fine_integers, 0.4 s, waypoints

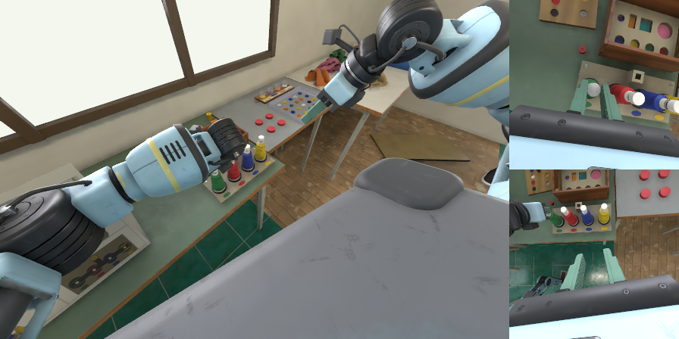R 415 -353 1122, 45 20 -87, 42 -91 1, 32. L 539 -107 935, 48 13 -87, 25 -97 0, 21. Base. Head -30 50. Camera 154 -39 1362, 56 -32 -77, -50 -87 0
41450,-35307,112222,-28764,-6322,-7582,3178,53944,-10660,93463,-29504,-3784,-7836,2117,0,0,0,-5252,8734

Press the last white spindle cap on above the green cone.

41359,-35298,112245,-28765,-6326,-7589,3178,53937,-10663,93557,-29448,-3779,-7998,3216,-7,9,2,-5242,8732
